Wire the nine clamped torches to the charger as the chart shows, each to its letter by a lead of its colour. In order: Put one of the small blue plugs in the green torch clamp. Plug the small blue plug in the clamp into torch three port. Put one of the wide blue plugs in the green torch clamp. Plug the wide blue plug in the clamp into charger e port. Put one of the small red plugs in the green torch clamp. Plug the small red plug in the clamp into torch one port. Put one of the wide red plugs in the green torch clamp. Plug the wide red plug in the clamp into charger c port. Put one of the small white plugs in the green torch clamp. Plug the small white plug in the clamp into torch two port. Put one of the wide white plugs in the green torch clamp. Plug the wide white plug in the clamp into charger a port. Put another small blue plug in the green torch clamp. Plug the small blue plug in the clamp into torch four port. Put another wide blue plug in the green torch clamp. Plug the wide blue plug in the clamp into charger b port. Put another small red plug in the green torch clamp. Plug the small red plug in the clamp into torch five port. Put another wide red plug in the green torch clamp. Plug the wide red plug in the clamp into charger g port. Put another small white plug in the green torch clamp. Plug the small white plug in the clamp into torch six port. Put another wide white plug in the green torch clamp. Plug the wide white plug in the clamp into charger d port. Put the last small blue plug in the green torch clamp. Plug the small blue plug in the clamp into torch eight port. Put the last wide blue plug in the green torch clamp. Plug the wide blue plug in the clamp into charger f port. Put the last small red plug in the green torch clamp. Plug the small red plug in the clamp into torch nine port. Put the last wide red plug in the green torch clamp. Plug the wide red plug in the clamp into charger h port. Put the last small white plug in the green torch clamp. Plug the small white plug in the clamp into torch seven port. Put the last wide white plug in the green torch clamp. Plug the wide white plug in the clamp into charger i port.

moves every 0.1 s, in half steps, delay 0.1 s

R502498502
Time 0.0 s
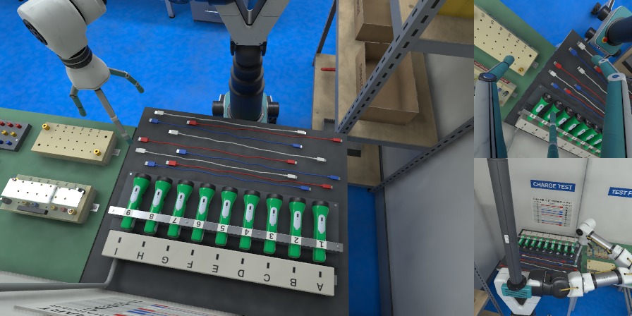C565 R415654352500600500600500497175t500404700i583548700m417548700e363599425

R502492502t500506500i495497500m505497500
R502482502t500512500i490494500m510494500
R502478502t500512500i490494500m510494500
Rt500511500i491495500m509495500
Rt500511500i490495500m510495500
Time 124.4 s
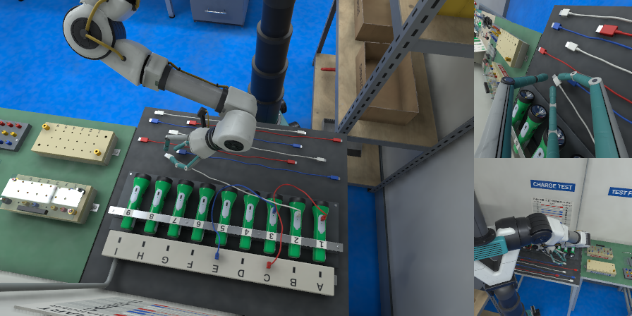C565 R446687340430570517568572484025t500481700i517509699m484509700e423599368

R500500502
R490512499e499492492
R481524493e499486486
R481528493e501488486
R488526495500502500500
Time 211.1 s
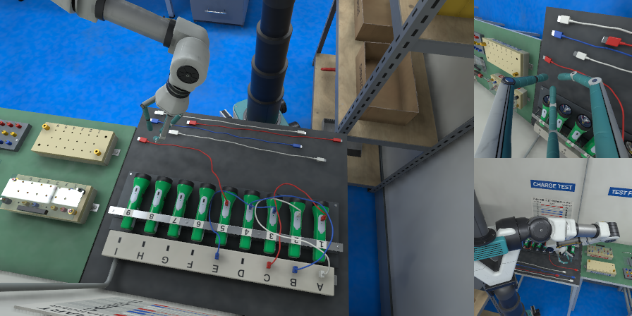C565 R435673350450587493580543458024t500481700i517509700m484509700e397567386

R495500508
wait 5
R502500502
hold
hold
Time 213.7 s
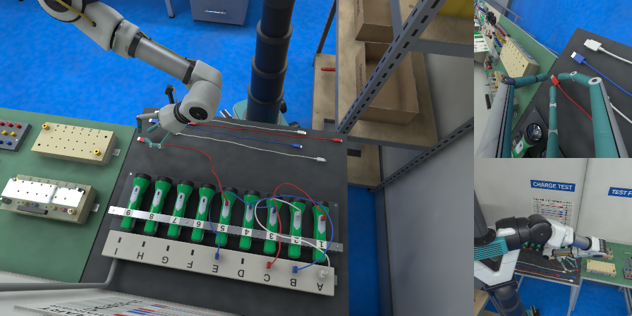C565 R423687356429569510569572491024t500482700i517509700m484509700e406593390

R475530486500520500500
R483526489
R494520496
R500518502
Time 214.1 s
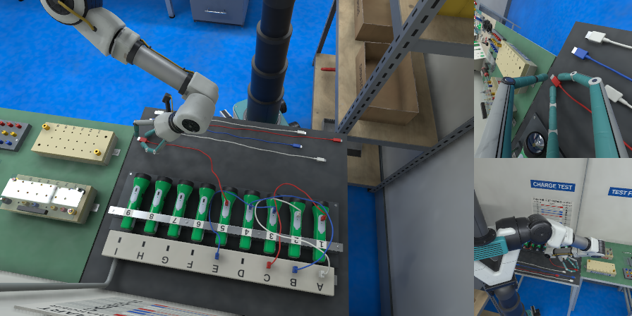C565 R420691354430569516568572485024t500482700i517509700m484509700e407594390

hold
Rm499502500
Ri500503501
R498504502t500504500i498502501m503502501
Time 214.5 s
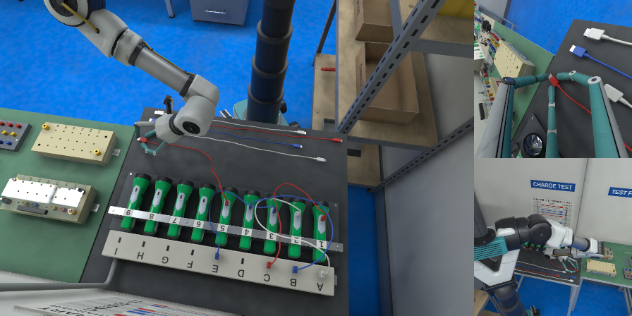C565 R420693354430569516567572485022t500482700i516506699m484506699e408596390

Rt500506500i496501501m505501501
Rt500506500i496501501
Rt500506499i495501500m506500500
Rt500506499i494501500m506500500
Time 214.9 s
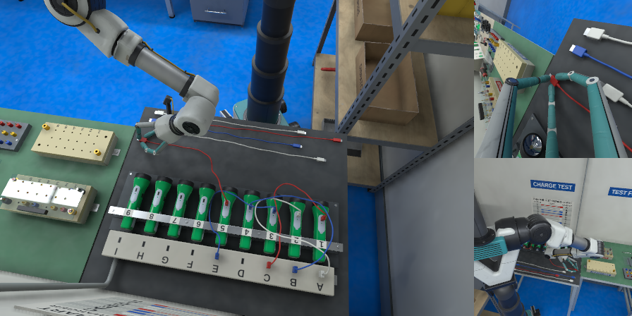C565 R420693354430569516568572485014t500488700i514504699m487504699e408596390

Rt500505500i499503500m502503500
Rt500504500
Rt500504500
Rt500502499i495501499m506500499
Rt500505498i489498498m511497497
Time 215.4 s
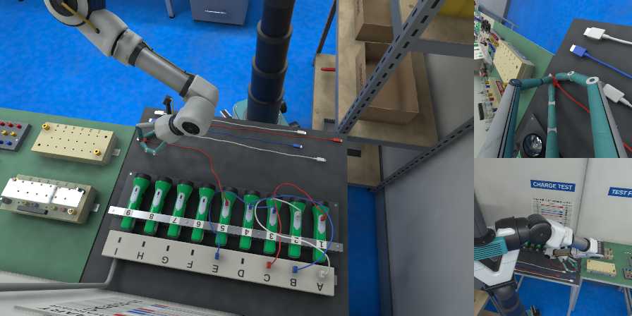C565 R420693354430569516568572485008t500495699i513504699m488503699e408596390

R500500504i489497497
R500492504t500505498i490498498
R500482502498498500500
R504472500498484500500i490498497
R508466497500470500500t500502499i489497496m511497496
R512468495500458500500
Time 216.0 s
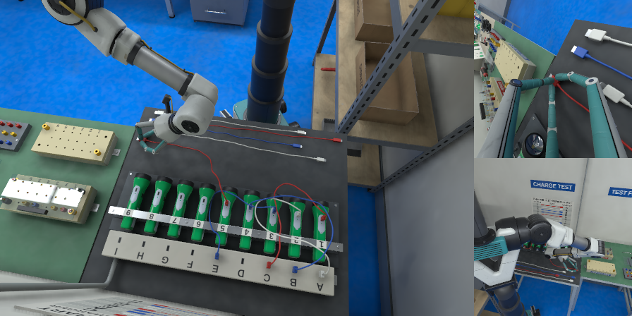C565 R419692354430569515568572485006t500497698i513505699m488504699e407594390

R513472489500452500500i490497497m510497497
R515480485500448500500
R517486481500448500500
R519488481500446500500m511497497
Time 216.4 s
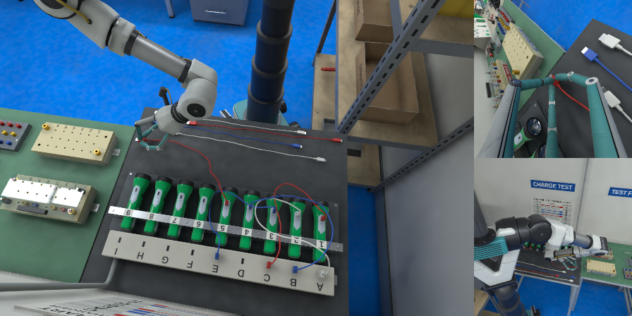C565 R421687351428570498570572502006t500497698i513504699m488504699e405589389

R519490481500446500500
R516490479500446500500
R516490479500446500500t500501500i489498497m511498496
R516490479500446500500
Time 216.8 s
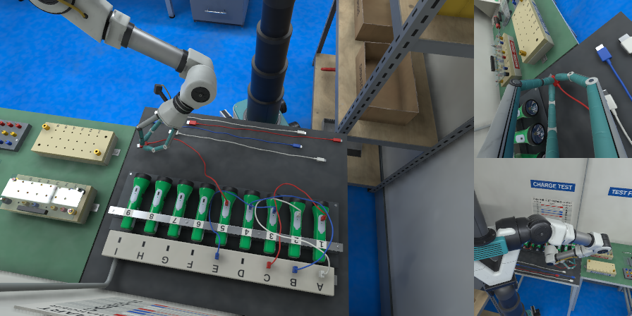C565 R424686346432570478566572522006t500497698i513504699m489504700e403585389

R514490479498446500500
R514494477498446500500i489498496
R514496477500446500500
R514498475500446500500
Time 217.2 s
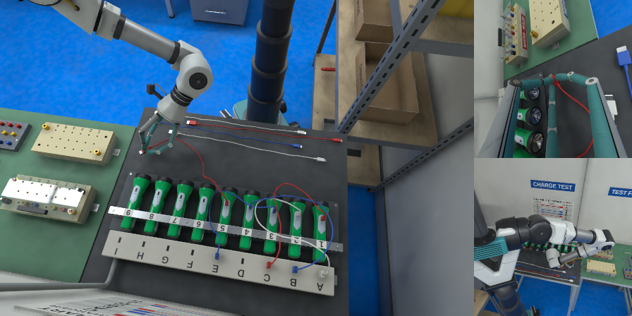C565 R426685341441569459557572540007t500496698i513505699m489504699e400579388

R514500475500446500500
R514502473500446500500
R514506473500446500500
R514506471500446500500
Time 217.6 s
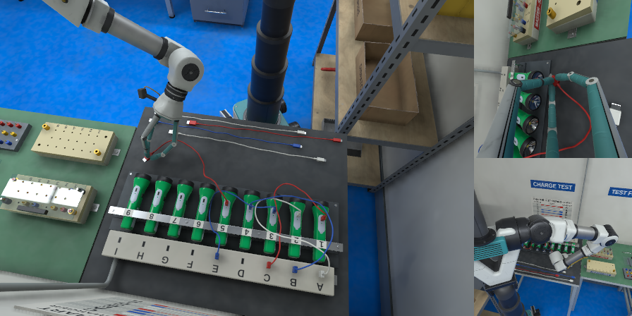C565 R429685336455569444543572554007t500496698i513504699m489504699e398572386

R514506471500446500500
R514506471500446500500m512499497
R514504471500446500500m512499496
R512506469500446498500
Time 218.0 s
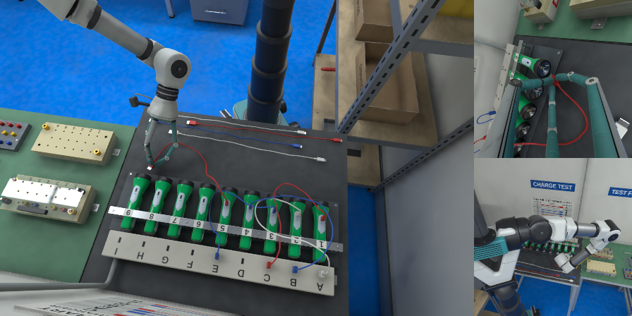C565 R433686330473569433526572564006t500496698i513504699m489504699e397566384

R512506471500448498500i488498496
R508504479500462500500m511498496
hold
R504498498500490500500
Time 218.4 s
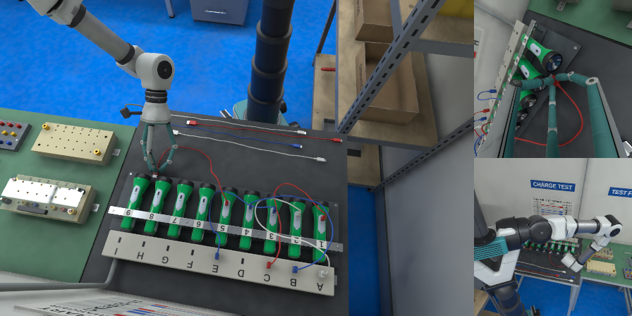C565 R435688325492569428508572569006t500497698i513505699m489505699e397560382

hold
Ri488499496
hold
R502500500
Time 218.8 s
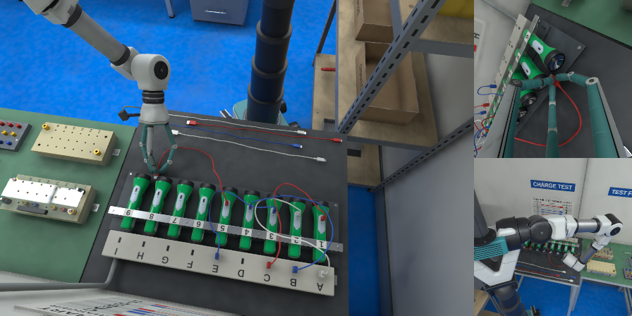C565 R436688325495569428505572569006t500497698i513505699m489505699e397559382

R502508496494506500500
R501516492488510501500m512498496
R501520490486510501500
R499518490i491498497m509498497
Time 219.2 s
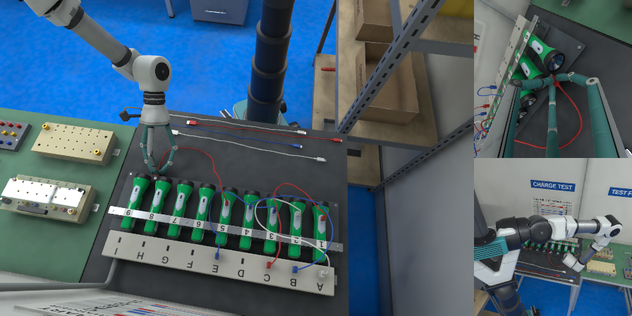C565 R436689324494568427506574567007t500497698i513505699m489505699e397561383

R501510492i497499499m503499499
R500504496498502502500t500499500i501500500m499500500
Rt500498500i501501500m499501500
Rt500497500i501502500m499501500
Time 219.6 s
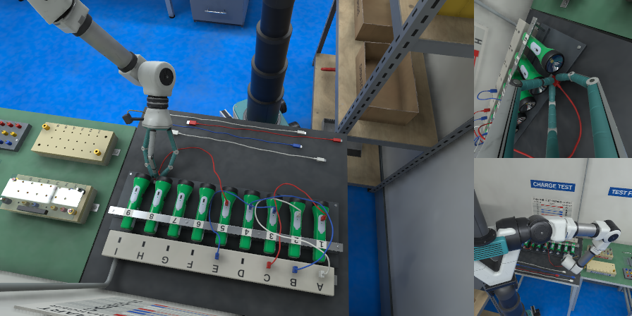C565 R435691322491564424508577564008t500497698i514505699m488505699e397567385

Rt500497500i502502500m498502500
Rt500493500i505504500m495504500
Rt500489501i507507501m493506500
Rt500490501i508508501m493507500
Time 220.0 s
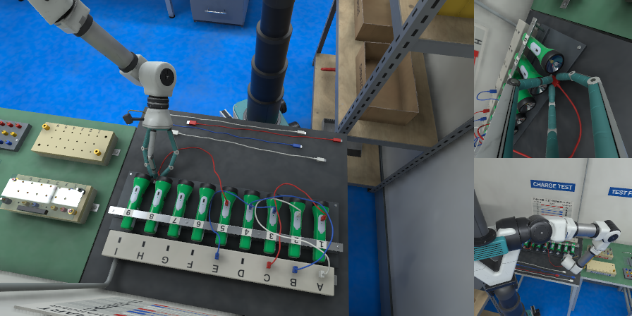C565 R435691322491564424507577564014t500492698i515506699m486505699e397567385

Rt500494501i507508501m494508501
R502500502i507509501
R502494504i502505502m499505502
R502488506i498502501m502501501
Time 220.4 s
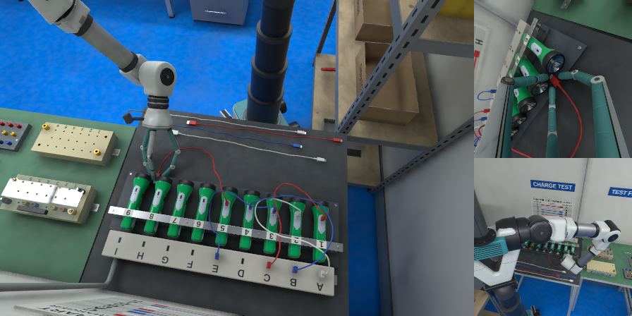C565 R435691322491564424507577563027t500482699i520509698m482508698e397567385

R503490514494502500500i497501501
R506494522486504501500i496499500m503499500
R506500530478506502500t500502499m503499499
R506502532476506504500t500507498i493496498m508496498
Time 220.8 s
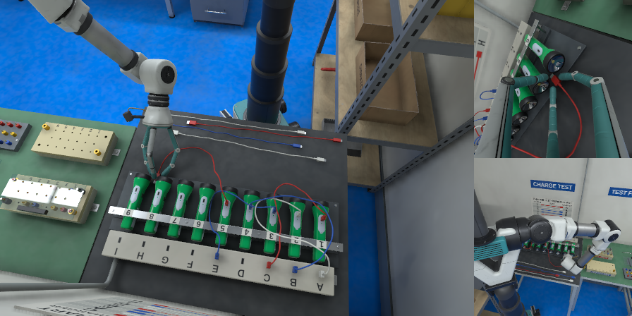C565 R436689324490561422508579561025t500482699i517510699m484509699e397569386

R506502524480506501500t500501500i499500500m501500500
Rt500503500i495497499m504497499
Rt500496501i502501501m496502501
Rt500497501i502501501
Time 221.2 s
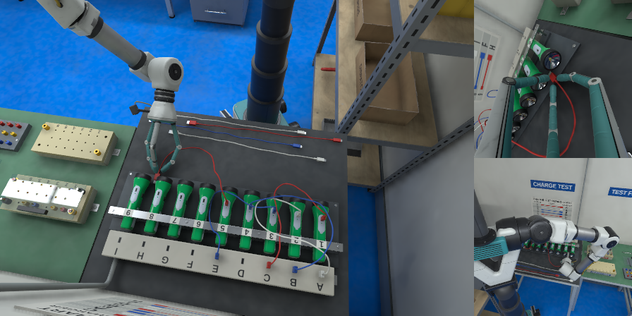C565 R436689327487554417509584553017t500485699i514508698m488507698e398575389

hold
Rm498501501
Rt500501500i499499500m501499501
R502504500502500502500t500504499i495497499m504497499
R502512500t500502500i499499500m502499500
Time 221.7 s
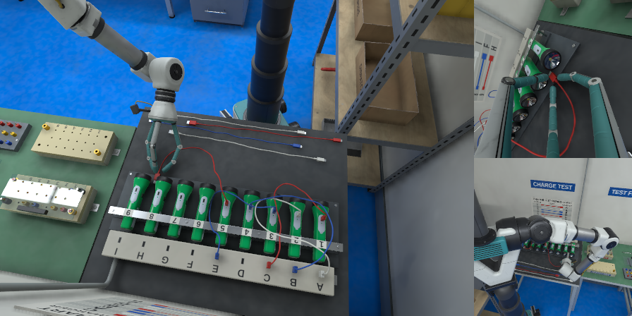C565 R436690327487553416509585552022t500482700i515509699m485509700e398575390

R502516498t500503499i497498499m504498499
R502518498500502500500t500500501i501501501m499501501
R502512498
hold
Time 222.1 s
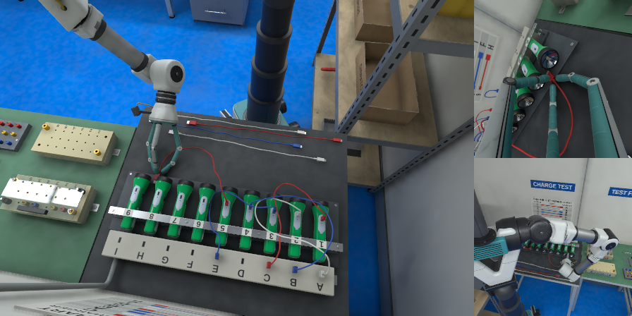C565 R436692327486554417508584553015t500486699i512507699m488507699e398577390

hold
Rt500504499i498500500m502500500
Rt500506499i496499500m504499500
hold
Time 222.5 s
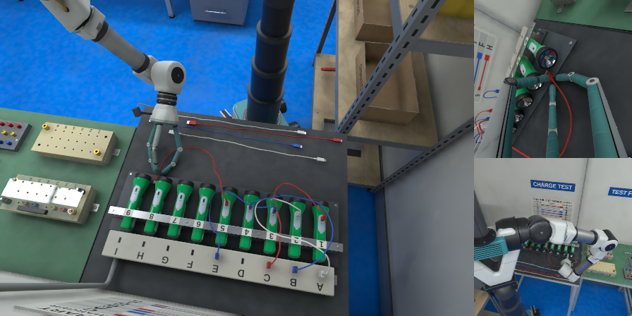C565 R436693327486553417509584553015t500486700i513506699m488506699e399578391

Rt500499500i496499500m504499500
Ri496498500m504498500
Rt500499500i496498500
Ri496498500m504498500
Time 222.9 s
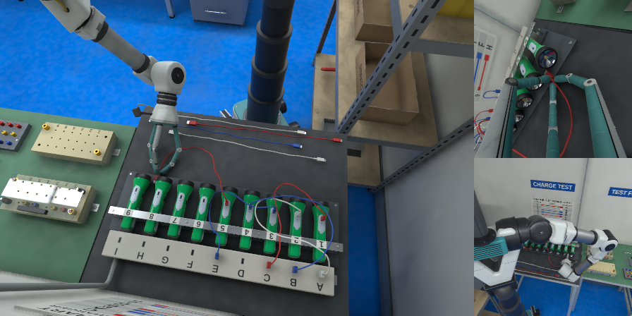C565 R436693326486554417509584553007t500487699i508504699m493504699e399578391

Rt500501500i498499500m501499500
Rt500506498i493496497m507496497
Rt500511496i487493494m512493494
R502498502t500511496i486493494m514493494
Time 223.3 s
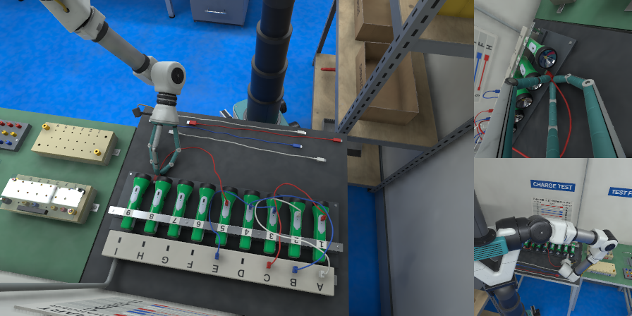C565 R436693326486554417509584553004t500488699i506503700m494503699e399578391

R503492508
R503488514
R503480520
R506476522
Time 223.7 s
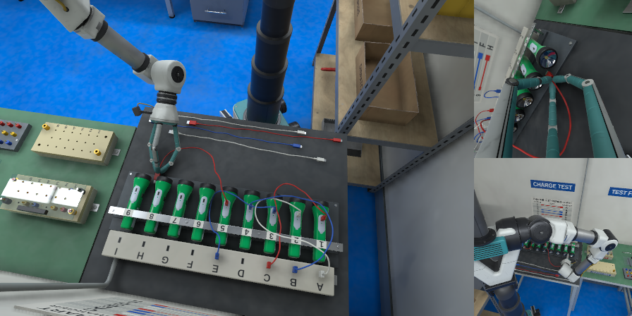C565 R436692327486553417509585553001t500492698i506502699m495502699e399578391

R506472526
R506470526
R505476520
hold
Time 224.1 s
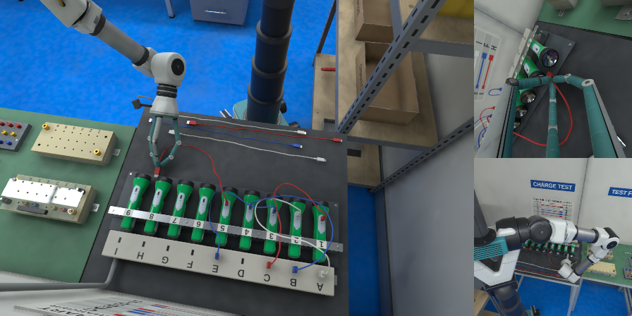C565 R437688331486554417509584553001t500492698i506502699m495502699e398575390

hold
hold
hold
R508468499507510491500
R514438497513522483500
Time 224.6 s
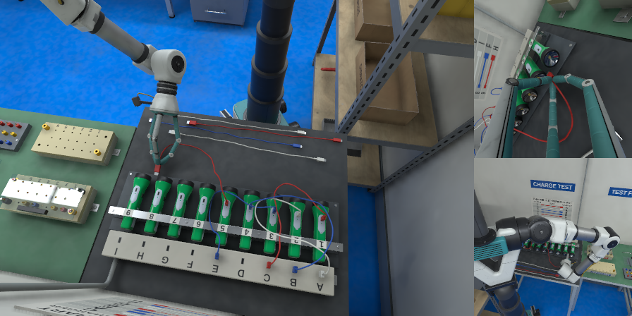C565 R437687332486554417509584553001t500492698i506502699m495503699e397574390

R519412493518530475500
R521404490522534472500
R523406484522534472500
R524412474522536472500
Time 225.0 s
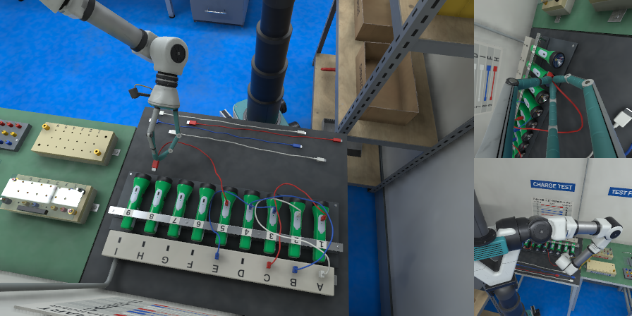C565 R439675331481563425528577558001t500492698i506502699m495503699e396562384

R525422460522536472500
R524432448522536472500
R525440436524536470500
R527446428524536470500
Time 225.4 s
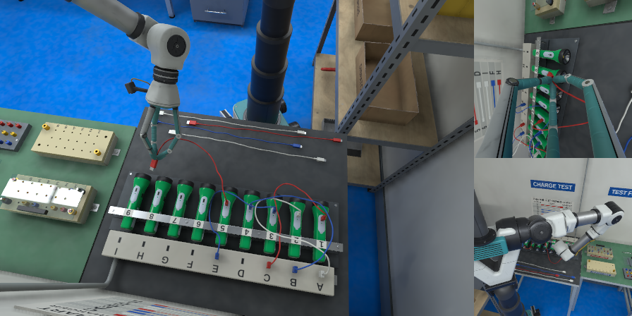C565 R442665325478575437550564559001t500492698i506502699m495503699e398545376

R526448422522536470500
R526450420522536470500
R524454418522536470500
R522460414522536470500
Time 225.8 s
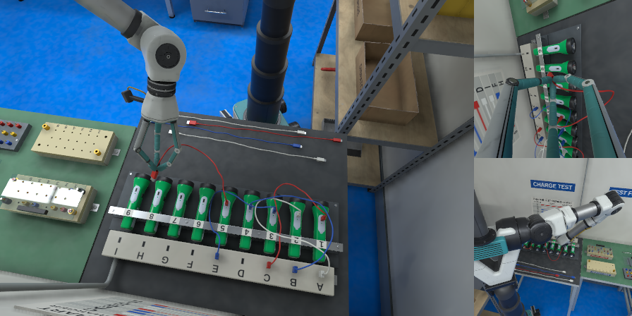C565 R446658314480585451570547554001t500492698i506502699m495503699e401532373

R521468412522536470500
R519478408522536470500
R519486404522536470500
R515492403522536470500
